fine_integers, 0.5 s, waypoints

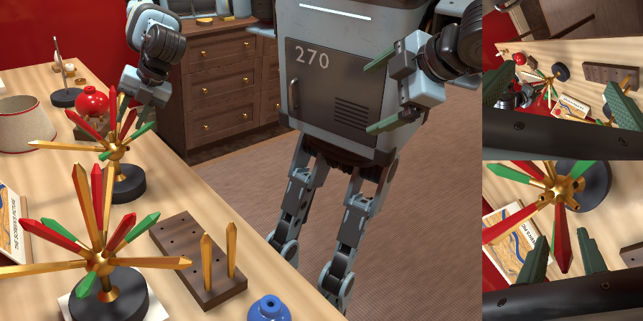R 438 -324 235, 32 -35 -88, -67 57 -47, 36. L 276 187 401, -14 -69 -71, 64 48 -59, 110. Base. Camera 921 436 697, -64 -54 -55, -66 75 2
43780,-32424,23489,-12060,26432,-7032,3576,27643,18698,40075,10370,25833,-11202,11000,0,0,0

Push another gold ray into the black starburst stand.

41853,-27117,28100,-12548,26009,-5536,3576,27641,18707,40047,10370,25832,-11202,11000,0,2,-2
